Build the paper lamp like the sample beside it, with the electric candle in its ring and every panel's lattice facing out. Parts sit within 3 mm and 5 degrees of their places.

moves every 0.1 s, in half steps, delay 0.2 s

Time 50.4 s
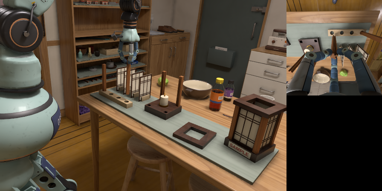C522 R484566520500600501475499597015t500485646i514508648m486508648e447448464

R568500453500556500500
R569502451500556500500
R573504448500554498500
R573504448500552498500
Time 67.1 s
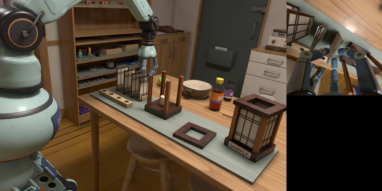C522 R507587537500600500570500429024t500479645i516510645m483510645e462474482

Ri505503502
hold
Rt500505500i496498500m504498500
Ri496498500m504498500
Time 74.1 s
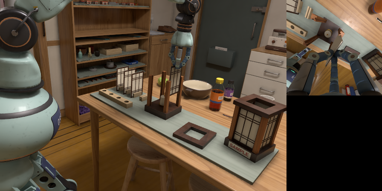C522 R539565496494600505574507433001t500490647i506504646m493504645e473465456

R500552500
R500534500
R500520500
Rt501514493m504490496
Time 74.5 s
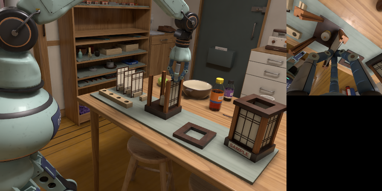C522 R539579496494600505573507433001t500490647i506504646m493504645e477472458

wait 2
Rt501507497i497495498m502495498
Rt500500499i499500500m500500499
Rt500498500i502501500m498501500
Rt500496500i504502500m496502500
Rt500490500i511506500m490505501
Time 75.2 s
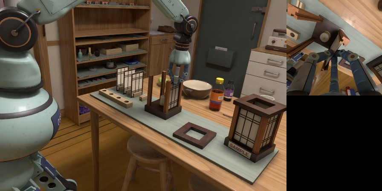C522 R539581496495600505573507432001t500489647i506504646m493504645e477473459

Rt500486499i515508500m486508501
Rt500490499i511506500m490506501
Rt500496500i506503501
hold
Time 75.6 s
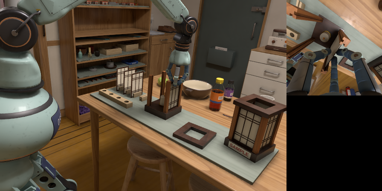C522 R539582496495600505573507432020t500480647i514509646m485508646e478473459

hold
R500494500
R500482500
R500468500
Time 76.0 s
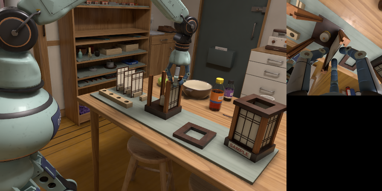C522 R539582496495600505573507433032t500476647i521512647m480512646e477473459

R498454500
R490452512
R474462532
R457476556
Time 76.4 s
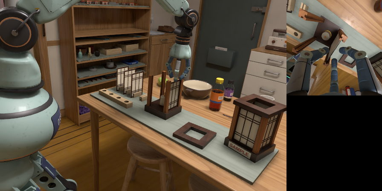C522 R539575496495600505573507433032t500476647i520512647m480512646e476470458

R440490576498502498500
R430498586497502496500
R428504593497502496500
R426510593498504498500
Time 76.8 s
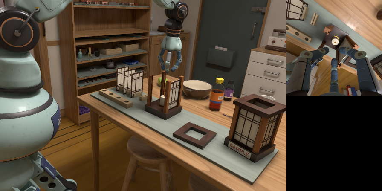C522 R528570510496600504573506432032t500476647i520512647m480512646e470465462

R426512593498504498500
R427516591497502496500
R427520591499502496500
R434526583500502498500
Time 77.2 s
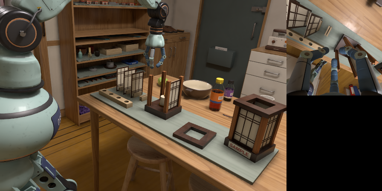C522 R512572529498600501571502430032t500476647i520512647m480512646e462465472

R441534572
R460534551500502500500
R479530527
R492520512
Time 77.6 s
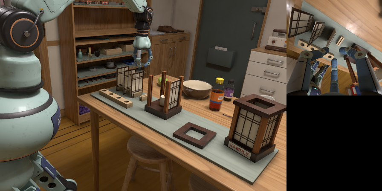C522 R498578546500600500571500429032t500476647i520512647m480512646e457470483

R499508504
hold
hold
hold
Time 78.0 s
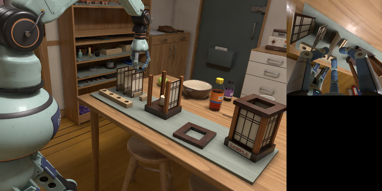C522 R496581549500600500570500429032t500476647i520512647m480512646e456473486

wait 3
R498514498
R495530497
R498536498
R500532500500498498500
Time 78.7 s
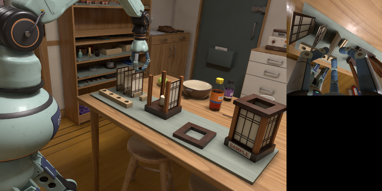C522 R496583548499600500570500429032t500476647i520512647m480512646e456473486

R500518500
R498506500500500500500
R500500500
hold
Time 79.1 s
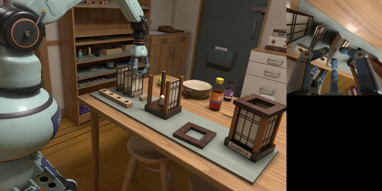C522 R496589548500600500571500429032t500476647i520512647m480512646e457476488

R500500500t500506500i495497500m503498501
hold
Rt500506500m504498501
Rt500506500i495497500m505497500
Rt500506500i495497500m506497500
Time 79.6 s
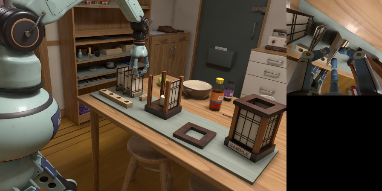C522 R496589548500600500571500429026t500480647i518510647m481511647e457476488

Rt500506500i495497500m506497500
Rt500506499i495497499m506497499
Rt500506499i495497499m506496499
Rt500506500i495497500m505496500
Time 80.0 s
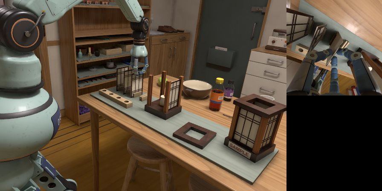C522 R496589548500600500571500429013t500487647i512507647m487508647e457476488

Rt500500499i500499500m505497500
Rt500499499m505496499
Rt500505498i496497498m504496497
Rt500511496i490494495m507495495
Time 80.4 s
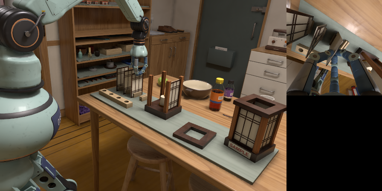C522 R496589548500600500571500429005t500490648i509506647m491506648e457476488

Rt500515494i486492492m510492492
Rt500514493i487491492m512491492
Ri489490492m512490491
R500498500
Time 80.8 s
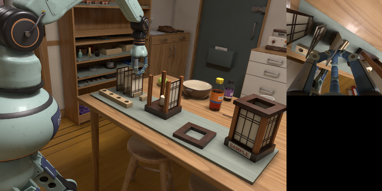C522 R496589548500600500571500429001t500491647i507506646m494505647e457476488

R500486500
R500472500
R500454500500498500500
R500440498500494500500i490489492m510490492
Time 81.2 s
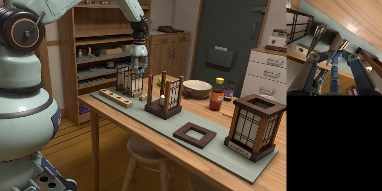C522 R496588548500600500571500429000t500491647i506505646m494505646e457476488

R502424498500482500500
R505416495498468500500i488491491m512491491
R509410494498458500500
R514408489498450502500
